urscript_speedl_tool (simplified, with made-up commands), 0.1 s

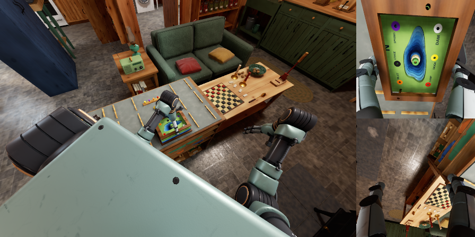R 427 580 242, 8 99 13, -85 0 53, 126, tips 0 -75 146, 12 74 147, -12 74 147. L -44 672 380, 0 100 0, 46 0 -89, 126, tips 0 82 141, 12 -82 141, -12 -82 142. Base. Head 32 58. Camera 757, 0 85 53, 100 0 0

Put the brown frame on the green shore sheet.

right: speedl(in_tool([0.000, 0.000, 0.000, 0.00, 0.00, 0.00]), a=5)
right: rq_move(0)
right: set_thumb([0.000, 0.000, 0.000])
right: set_index([0.000, 0.000, 0.000])
right: set_middle([0.000, 0.000, 0.000])
left: speedl(in_tool([0.000, 0.000, 0.000, 0.00, 0.00, 0.00]), a=5)
left: rq_move(0)
left: set_thumb([0.000, 0.000, 0.000])
left: set_index([0.000, 0.000, 0.000])
left: set_middle([0.000, 0.000, 0.000])
set_base([0.000, 0.000, 0.00])
set_head([0.00, 0.00])
